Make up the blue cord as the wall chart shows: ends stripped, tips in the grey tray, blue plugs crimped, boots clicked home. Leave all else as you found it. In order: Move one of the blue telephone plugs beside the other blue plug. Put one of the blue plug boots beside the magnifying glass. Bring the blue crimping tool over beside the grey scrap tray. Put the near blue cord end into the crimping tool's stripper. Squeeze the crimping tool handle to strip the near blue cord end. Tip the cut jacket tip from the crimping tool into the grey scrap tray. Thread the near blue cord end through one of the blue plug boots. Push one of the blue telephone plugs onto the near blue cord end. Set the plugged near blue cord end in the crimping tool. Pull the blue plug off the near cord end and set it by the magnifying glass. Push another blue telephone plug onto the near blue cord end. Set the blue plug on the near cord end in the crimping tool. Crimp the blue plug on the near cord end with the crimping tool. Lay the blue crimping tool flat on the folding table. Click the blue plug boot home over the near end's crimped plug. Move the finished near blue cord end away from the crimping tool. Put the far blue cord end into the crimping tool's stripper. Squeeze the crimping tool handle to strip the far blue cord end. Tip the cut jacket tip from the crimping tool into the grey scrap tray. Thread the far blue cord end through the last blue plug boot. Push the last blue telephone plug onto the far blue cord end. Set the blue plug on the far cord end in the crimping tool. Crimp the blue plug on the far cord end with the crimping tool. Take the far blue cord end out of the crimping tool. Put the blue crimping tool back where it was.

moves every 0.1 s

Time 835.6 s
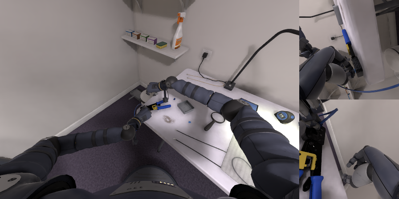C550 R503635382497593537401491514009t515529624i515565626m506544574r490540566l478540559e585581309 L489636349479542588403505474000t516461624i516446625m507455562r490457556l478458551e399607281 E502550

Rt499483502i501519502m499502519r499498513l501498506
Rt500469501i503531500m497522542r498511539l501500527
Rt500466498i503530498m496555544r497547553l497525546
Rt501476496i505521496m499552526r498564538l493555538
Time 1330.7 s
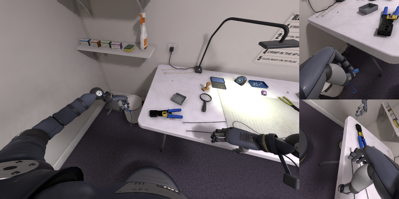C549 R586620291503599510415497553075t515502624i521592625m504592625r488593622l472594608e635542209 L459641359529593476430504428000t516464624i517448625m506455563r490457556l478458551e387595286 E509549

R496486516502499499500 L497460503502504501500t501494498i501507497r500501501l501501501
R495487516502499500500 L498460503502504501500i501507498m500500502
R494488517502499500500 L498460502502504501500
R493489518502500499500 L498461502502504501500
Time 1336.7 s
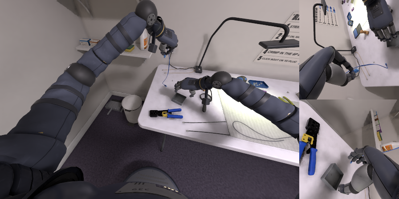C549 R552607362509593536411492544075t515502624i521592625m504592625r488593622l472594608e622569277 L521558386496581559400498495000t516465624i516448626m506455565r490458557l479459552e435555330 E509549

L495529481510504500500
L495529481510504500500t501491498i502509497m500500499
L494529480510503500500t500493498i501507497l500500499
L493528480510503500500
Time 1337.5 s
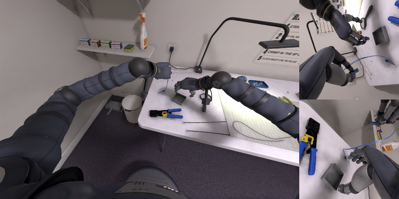C549 R552607362509593536411492544075t515502624i521592625m504592625r488593622l472594608e622569277 L515582369500560580400498502000t516465624i517448625m506455564r490458557l478459552e417574322 E509549

L492527479507500500500t501493498i501506498
L492527479507500500500
L493527479508500500500t501492498i501508497
L493527480508500500500t501494499i501507498r500501501l500500501
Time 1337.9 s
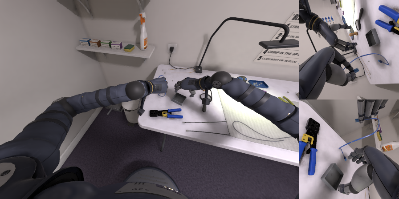C549 R552607362509593536411492544075t515502624i521592625m504592625r488593622l472594608e622569277 L512594360500550586400498501000t516465624i517448625m506455564r490457557l478459551e411585315 E509549

L493527480508500500500
L492528480507500500500m500500501
L492528481507500500500t501493498
L492528481507500500500
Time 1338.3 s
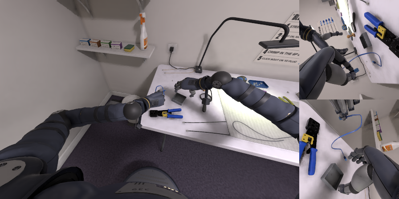C549 R552607362509593536411492544075t515502624i521592625m504592625r488593622l472594608e622569277 L509605352500540591400498501000t516465625i516448626m506456565r490458558l478459552e406595305 E509549

L493528481507500500500
L493528482507499500500
L494529484507499500500e493517476
L495530486506500500500
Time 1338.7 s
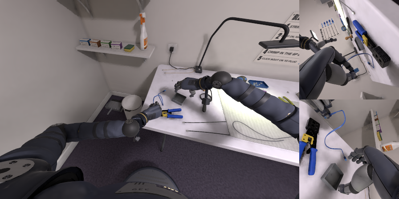C549 R552607362509593536411492544075t515502624i521592625m504592625r488593622l472594608e622569277 L506617344500531595400498500000t516465625i516448626m506455565r490458558l478459552e403604295 E509549

L497523492504500501500
L499515497
L500509500
L500506501
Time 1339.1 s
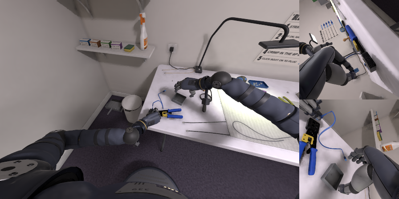C549 R552607362509593536411492544075t515502624i521592625m504592625r488593622l472594608e622569277 L505625342500527596400497500000t516465625i516448626m506455565r490458558l478459552e402607290 E509549

L500503501
hold
hold
R488506504t500506500i500495500m500496500r500497500l500496501 L500501500501500500500
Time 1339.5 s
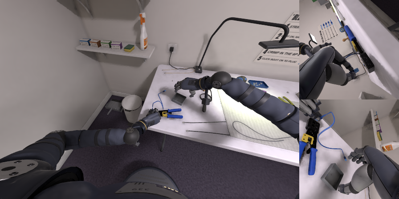C549 R552607362509593536411492544075t515502624i521592625m504592625r488593622l472594608e622569277 L505626342500527596400497500000t516465625i516448626m506455565r490458558l478459552e402607289 E509549

R476512509t500514500i500488500m500488500r500489500l500489502 L500503500
R470516510t500513500i500488500m500488500r500489500l500489501 L499504500501499500500
R472517510t500512500i500488500m500488500r500489500l500487500 L500504500502499500500
R475519508t500510500i500488500m500488500r500488500l500489500 L501504499
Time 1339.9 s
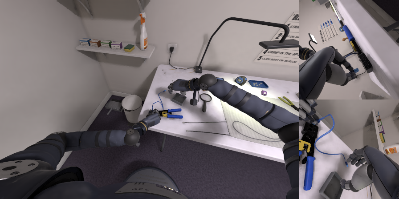C549 R541613366509593535411492544047t515516624i521578625m504579625r488581622l472580609e615574284 L505627342499525597400497499000t516465625i516448626m506455565r490458558l478459552e403609288 E509549

R476520507t500508500i500495500m500495500r500489500l500495500 L500504499502500500500
R477523506t500502500i500496500m500495500r500494500l500496500 L500504500
R479525505t500502500m500497500r500497500 L500504500502499500500
R482527504t501502500i500497500m500498500 L500503500
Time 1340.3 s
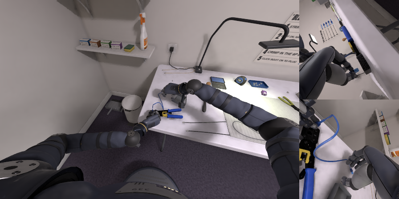C549 R531623369509593535411492544033t515522624i521570625m504571626r488570622l472572609e607579289 L505629342498523597400497499000t516465625i516448626m506455565r490458558l478459552e403610287 E509549

R486527502t501514497i500492498m500496498e488512504 L500503500501499501500
R492517500t500503500i500498500m500498500e494506502 L500502500
R498505500t500497501i500502501m500500501
Ri500504501m500502501
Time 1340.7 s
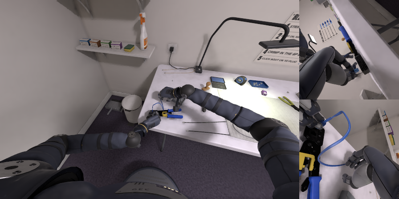C549 R527631370509593536411492544025t515527624i521567625m504568625r488570622l472572609e604582290 L505630342497522598400497498000t516465625i516448626m506455565r490458558l478459552e403611286 E509549

Rm500501500
Rt500499500
hold
R499499500501499501500
R493497503505495504500
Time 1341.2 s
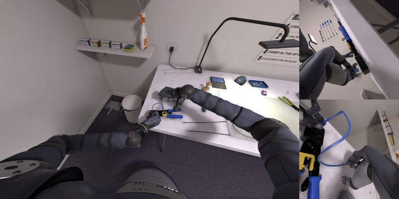C549 R527631370508593536410491543029t515524624i521569625m504569625r488570622l472572609e604583290 L505630342497522598400497498000t516465625i516448626m506455565r490458558l478459552e403611286 E509549

R488496506509490507500
R485496507511487508500
R484497507511487508500
R484498507511487509500
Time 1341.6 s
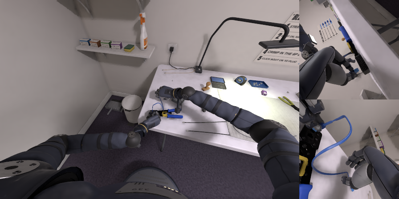C549 R520629373491586549406476525030t515524624i521569625m504569625r488570622l472572609e603584290 L505630342497522598400497498000t516465625i516448626m506455565r490458558l478459552e403610286 E509549

R484500508511487509500
R484502509512487508500
R485503508511488508500
R491502504507493505500
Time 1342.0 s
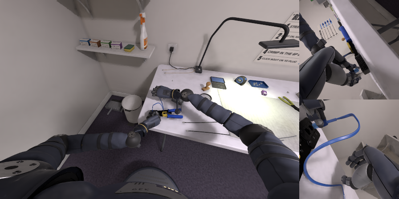C549 R512629377470575559408462502030t515524624i521569625m504569625r488570622l472572609e597593289 L505630342497522598400497498000t516465625i516448626m506455565r490458558l478459552e403610286 E509549

R497500501
hold
hold
hold
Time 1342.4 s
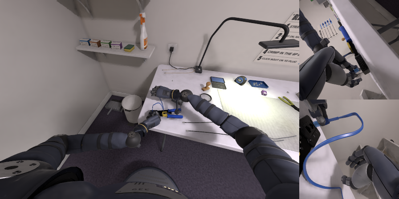C549 R511629377468573560408460500030t515524624i521569625m504569625r488570622l472572609e596595288 L505630342497522598400497498000t516465625i516448626m506455565r490458558l478459552e403610286 E509549

R497499498502497498500 L500501500501500501500
R495499497504495496500 L501502500502500503500
R493498496505494495500 L501503499502499505500
R494499496505494495500 L501503500502499505500
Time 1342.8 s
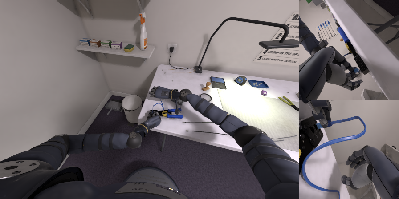C549 R509628376468571562406466491030t515524624i521569625m504569625r488570622l472572609e596594289 L505631342495519598400492497000t516465625i516448626m506455565r490458558l478459552e404611287 E509549

R494499496505495495500 L501503500502499504500
R494499497505495495500 L500502500501499504500
R497499498 L500502499
hold
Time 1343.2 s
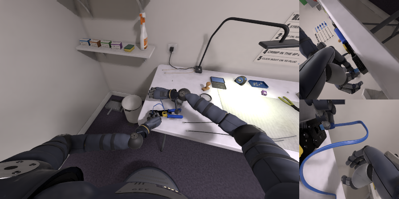C549 R507628375468570564405472484030t515524624i521569625m504569625r488570622l472572609e595594290 L505631342494518598401487496000t516465625i516448626m506455565r490458558l478459552e406612287 E509549

L500500500
R500500500
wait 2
L500500500501503500500
L499500500501505500500
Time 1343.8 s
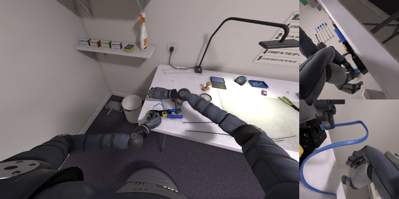C549 R507628375468570564405472484030t515524624i521569625m504569625r488570622l472572609e595594290 L505631342495517598401487498000t516465625i516448626m506455565r490458558l478459552e405611287 E509549

L499500500500504500500
Lt499494498i501507497
L500501500
hold
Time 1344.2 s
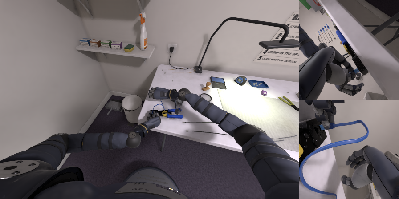C549 R507628375468570564405472484030t515524624i521569625m504569625r488570622l472572609e595594290 L505632342499517599401487501000t515466625i517448625m506455565r490458558l478459552e403610287 E509549

L500501500
Lt502493498i501506498
hold
hold
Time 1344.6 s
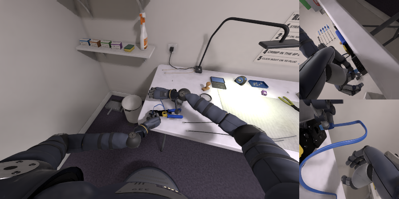C549 R507628375468570564405472484030t515524624i521569625m504569625r488570622l472572609e595594290 L505632342499517599401487501000t516465625i517448625m506455565r490458558l478459552e403610287 E509549

hold
hold
hold
hold
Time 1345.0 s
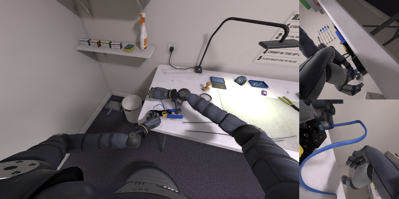C549 R507628375468570564405472484030t515524624i521569625m504569625r488570622l472572609e595594290 L505632342499517599401487501000t516465625i517448625m506455565r490458558l478459552e403610287 E509549

hold
hold
hold
hold
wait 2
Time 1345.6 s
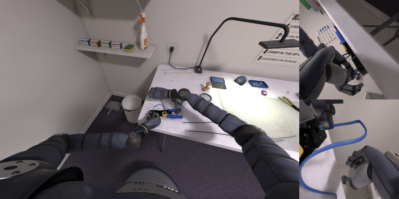C549 R507628375468570564405472484030t515524624i521569625m504569625r488570622l472572609e595594290 L505632342499517599401487501000t516465625i517448625m506455565r490458558l478459552e403610287 E509549

hold
hold
hold
hold
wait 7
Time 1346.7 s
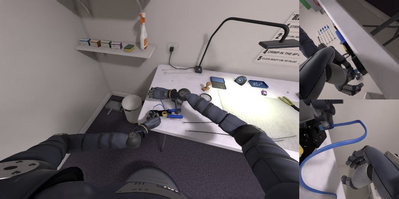C549 R507628375468570564405472484030t515524624i521569625m504569625r488570622l472572609e595594290 L505632342499517599401487501000t516465625i517448625m506455565r490458558l478459552e403610287 E509549

hold
hold
hold
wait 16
L501500500
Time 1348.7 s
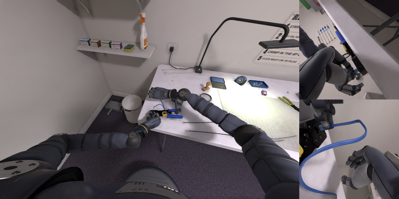C549 R507628375468570564405472484030t515524624i521569625m504569625r488570622l472572609e595594290 L505632342499517599401487501000t516465625i517448625m506455565r490458558l478459552e403610287 E509549

L500501500500500498500
L499501500500500495500
L499501500500500494500
L499501500500500495500e498500497
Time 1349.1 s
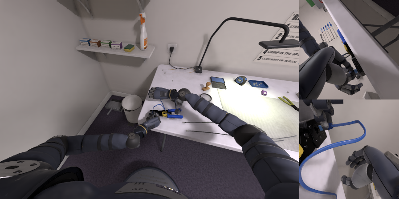C549 R507628375468570564405472484030t515524624i521569625m504569625r488570622l472572609e595594290 L505632342500517599400494501000t516465625i517448625m506455565r490458558l478459552e403611285 E509549

L499501500500500496500
L499502500500500497500
hold
hold
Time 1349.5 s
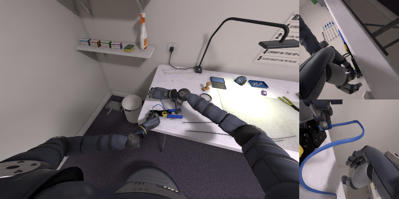C549 R507628375468570564405472484030t515524624i521569625m504569625r488570622l472572609e595594290 L505633342500517598400498501000t516465625i517448625m506455565r490458558l478459552e402611284 E509549

hold
hold
hold
hold
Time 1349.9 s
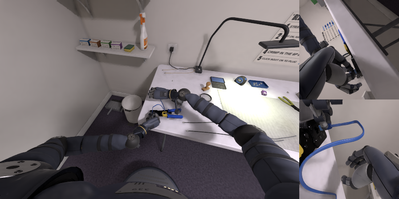C549 R507628375468570564405472484030t515524624i521569625m504569625r488570622l472572609e595594290 L505633342500517598400497501000t516465625i517448625m506455565r490458558l478459552e402611284 E509549

hold
hold
hold
hold
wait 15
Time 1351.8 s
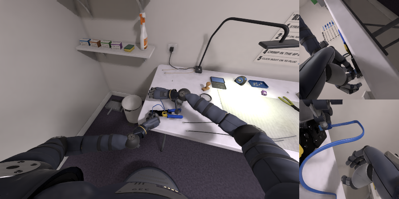C549 R507628375468570564405472484030t515524624i521569625m504569625r488570622l472572609e595594290 L505633342500517598400497501000t516465625i517448625m506455565r490458558l478459552e402611284 E509549

Lt499493498
hold
hold
hold
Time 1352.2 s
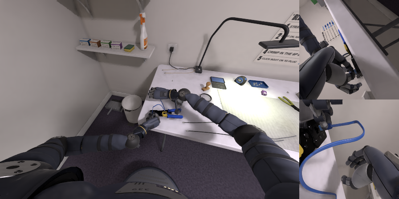C549 R507628375468570564405472484030t515524624i521569625m504569625r488570622l472572609e595594290 L505633342500517598400497501000t515465624i517448625m506455565r490458558l478459552e402611284 E509549

hold
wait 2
Lt501494498
hold
hold
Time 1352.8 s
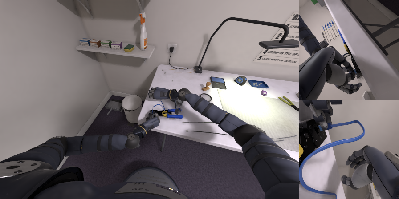C549 R507628375468570564405472484030t515524624i521569625m504569625r488570622l472572609e595594290 L505633342500517598400497501000t515465624i517448625m506455565r490458558l478459552e402611284 E509549

hold
hold
hold
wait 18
Lt502493499
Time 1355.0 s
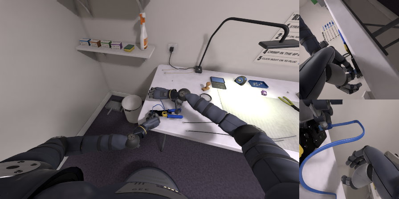C549 R507628375468570564405472484030t515524624i521569625m504569625r488570622l472572609e595594290 L505633342500517598400497501000t516465624i517448625m506455565r490458558l478459552e402611284 E509549

hold
hold
hold
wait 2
L500501500
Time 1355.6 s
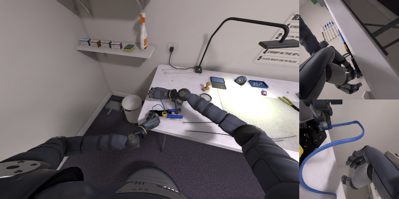C549 R507628375468570564405472484030t515524624i521569625m504569625r488570622l472572609e595594290 L505633342500517598400497501000t516465625i517448625m506455565r490458558l478459552e402611284 E509549

L500502500
hold
L501501500
L501501500
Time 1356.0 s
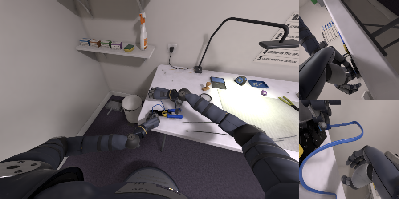C549 R507628375468570564405472484030t515524624i521569625m504569625r488570622l472572609e595594290 L505634342500517598400497501000t516465625i517448625m506455565r490458558l478459552e402611284 E509549

L500501500
hold
hold
L500501500
